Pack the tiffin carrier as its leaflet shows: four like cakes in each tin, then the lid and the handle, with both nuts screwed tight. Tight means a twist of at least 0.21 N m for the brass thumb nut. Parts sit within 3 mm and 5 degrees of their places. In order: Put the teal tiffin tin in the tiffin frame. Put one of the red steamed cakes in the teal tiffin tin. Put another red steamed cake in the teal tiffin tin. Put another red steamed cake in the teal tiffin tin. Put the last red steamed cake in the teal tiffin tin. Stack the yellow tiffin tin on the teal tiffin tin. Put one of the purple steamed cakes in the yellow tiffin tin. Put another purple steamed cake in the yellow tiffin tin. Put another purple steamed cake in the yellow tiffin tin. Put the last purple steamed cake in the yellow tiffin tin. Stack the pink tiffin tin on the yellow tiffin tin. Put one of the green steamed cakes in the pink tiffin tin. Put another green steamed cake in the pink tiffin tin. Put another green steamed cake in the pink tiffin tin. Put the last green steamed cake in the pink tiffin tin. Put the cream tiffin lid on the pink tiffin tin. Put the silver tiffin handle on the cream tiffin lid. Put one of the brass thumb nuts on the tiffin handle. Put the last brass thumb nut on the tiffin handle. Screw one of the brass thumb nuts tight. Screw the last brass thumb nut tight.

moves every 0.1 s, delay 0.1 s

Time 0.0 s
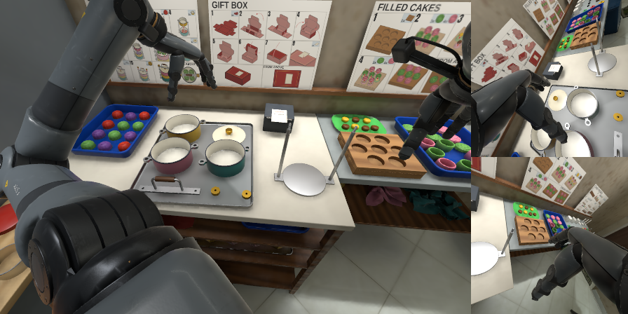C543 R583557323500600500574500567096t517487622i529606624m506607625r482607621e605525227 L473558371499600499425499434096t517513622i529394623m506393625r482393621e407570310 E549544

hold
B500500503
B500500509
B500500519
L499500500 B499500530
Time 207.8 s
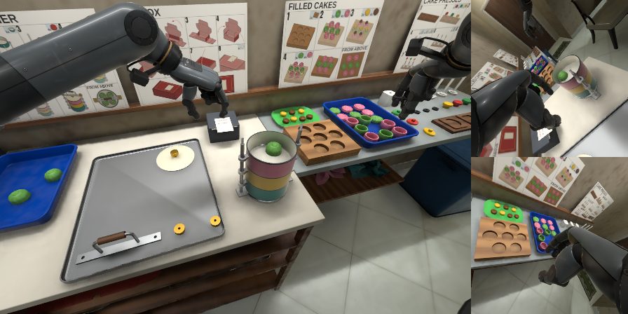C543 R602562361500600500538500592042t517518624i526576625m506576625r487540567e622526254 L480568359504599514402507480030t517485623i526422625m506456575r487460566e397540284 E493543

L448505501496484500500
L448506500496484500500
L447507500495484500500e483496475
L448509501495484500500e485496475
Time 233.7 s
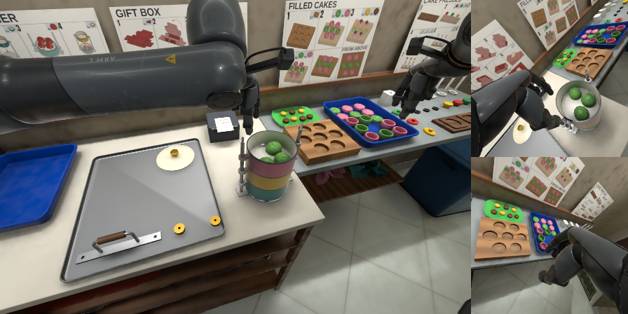C543 R602562361500600500538500592042t517518624i526576625m506576625r487540567e622526254 L503565346512599496490497400031t516486623i526422625m506456574r487460567e407530289 E493543

L447506497499488505500e471497477
L447506497499488505500e472496475
L446506497500488504500e474499474
L446506497500488504500e475499472
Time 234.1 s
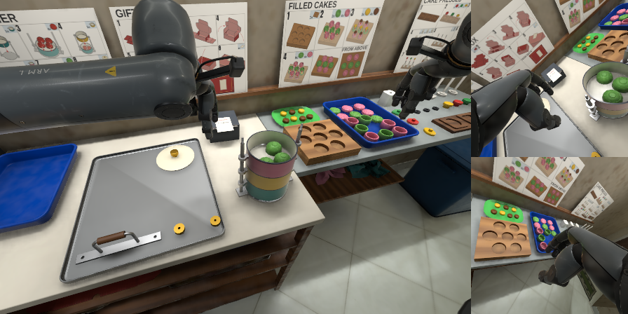C543 R602562361500600500538500592042t517518624i526576625m506576625r487540567e622526254 L482567345507600498506497400031t516486623i526422625m506456574r487460567e398529281 E493543

L446505498500489505500
L448505498500489505500
L447505497500488504500
L447505497500488504500
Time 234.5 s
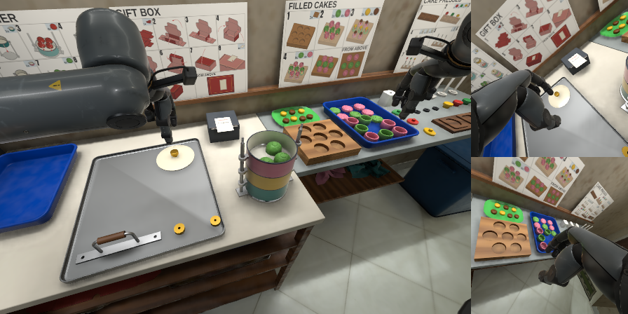C543 R602562361500600500538500592042t517518624i526576625m506576625r487540567e622526254 L459569343502600499524498403031t516486623i526422625m506456574r487460567e387530269 E493543

L448506496500488504500
L448508495500488505500
L449510494500489505500
L449512493499489504500e492497472
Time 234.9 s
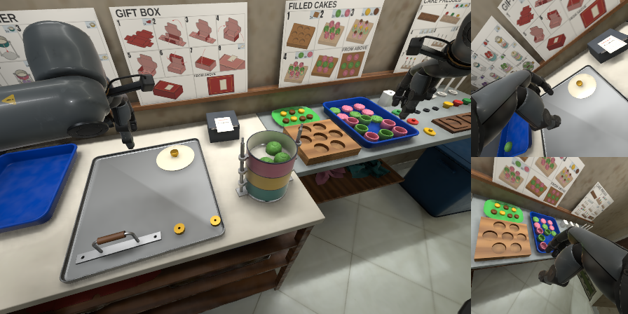C543 R602562361500600500538500592042t517518624i526576625m506576625r487540567e622526254 L435572341496600499541501409031t516486623i526422625m506456574r487460567e381531256 E493543

L449513491498488503500
L450514490498489503500
L451517489497489503500
L451518489497489503500
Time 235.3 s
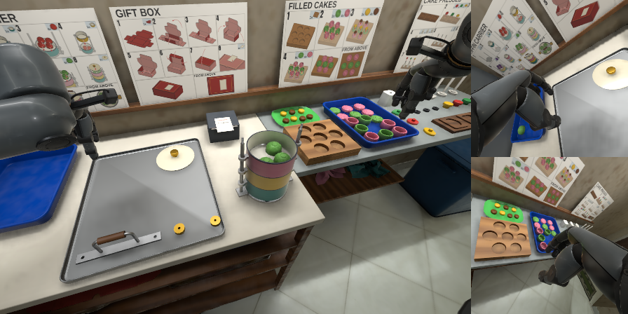C543 R602562361500600500538500592042t517518624i526576625m506576625r487540567e622526254 L413578337492600496556501417031t516486623i526422625m506456574r487460567e377530243 E493543

L452518488498489503500
L452519487498489503500
L452519487498489503500
L452519488497489503500
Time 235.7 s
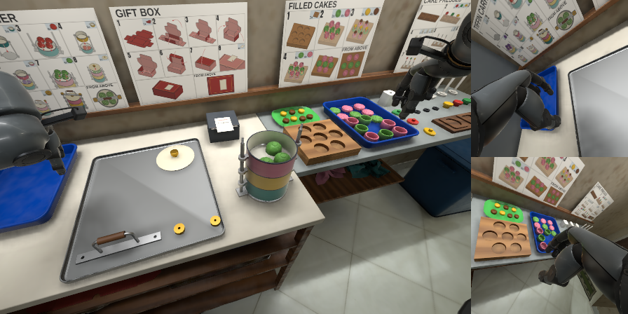C543 R602562361500600500538500592042t517518624i526576625m506576625r487540567e622526254 L392586331489599490569500427031t516486623i526422625m506456574r487460567e376531234 E493543

L451519488497489503500
L452518488498489504500
L452518487498489504500
L452519487498489503500
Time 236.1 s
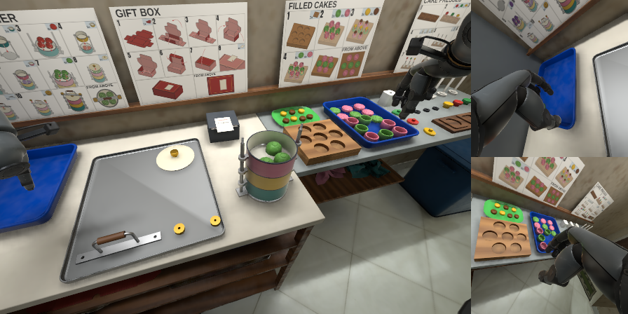C543 R602562361500600500538500592042t517518624i526576625m506576625r487540567e622526253 L370594326487598484580501440031t516486623i526422625m506456574r487460567e376531230 E493543

L452519487498489503500
L452518488498489503500
L452519488498489503500
L452519488498489503500
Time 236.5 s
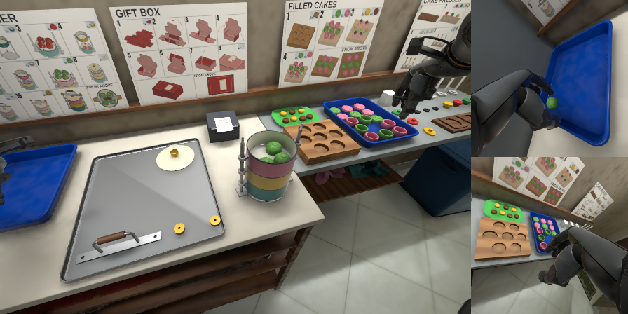C543 R602562361500600500538499592042t517518624i526576625m506576625r487540567e622526254 L346603319486596477590503456031t516486623i526422625m506456574r487460567e375534230 E493543

L456521489498490503500
L461527490498492503500
L473523493499494502500e499507511
L488511497e500501506
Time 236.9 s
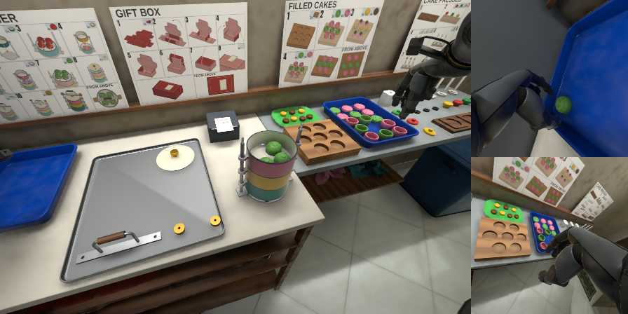C543 R602562361500600500538499592042t517518624i526576625m506576625r487540567e622526254 L330612314486595473595505468031t516486623i526422625m506456574r487460567e374537233 E493543

L499501500
hold
hold
hold
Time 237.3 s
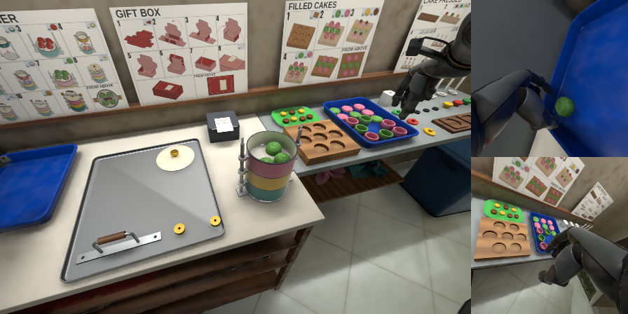C543 R602562361500600500538500592042t517518624i526576625m506576625r487540567e622526254 L327615313486595472595506470031t516486623i526422625m506456574r487460567e374538235 E493543

L500510500t500501500i500498500
L500518500
L500519501i500499500
L500516500
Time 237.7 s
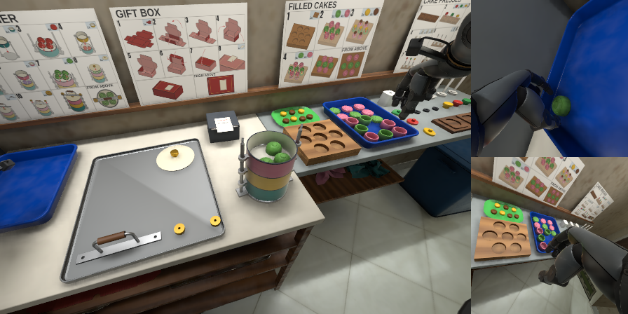C543 R602562361500600500538500592042t517518624i526576625m506576625r487540567e622526254 L327619313486595472595505470032t516486623i526421625m506456574r487460567e374539236 E493543

L501509500
hold
hold
Lt501497500i500503500
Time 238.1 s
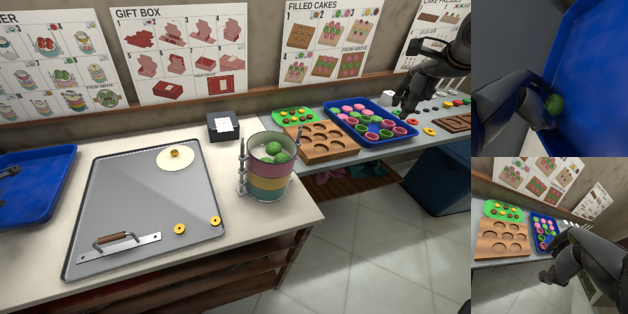C543 R602562361500600500538499592042t517518624i526576625m506576625r487540567e622526254 L327623313486595472595506470032t516487623i527421625m506456574r487460567e374540237 E493543

Lt501495500i500505500
hold
Lt500496500i500505500
Lt500499500i500502500
Lt500496500i500504500m500500498r500500498
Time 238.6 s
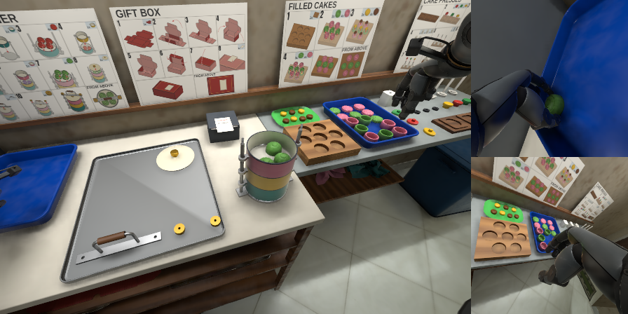C543 R602562361500600500538500592042t517518624i526576625m506576625r487540567e622526253 L327623313486595472595506470027t517483623i526424625m506456574r487460567e374540237 E493543

L500497500i500504499m500500497r500500497
L502482501t501495499i500505499m500500497r500500497
L508467502500502500500t501495499i500505499m500500497r500500497
L525466507500506500500m500500497r500500497
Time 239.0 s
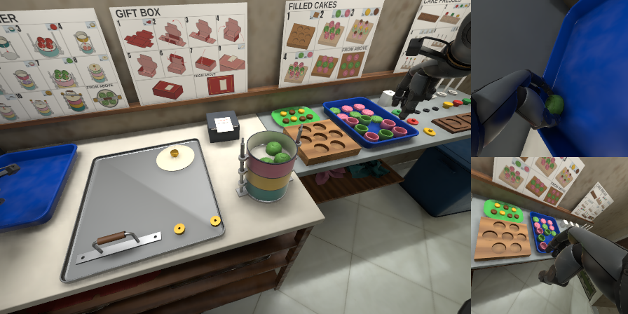C543 R602562361500600500538500592042t517518624i526576625m506576625r487540567e622526253 L327620313486595472595506470026t517483624i526426625m506456572r487460564e374539236 E493543

L541471513500510500500m500500497r500499498
L547476516499512500500r500499498
L548477516499512500500
L549477516500512500500
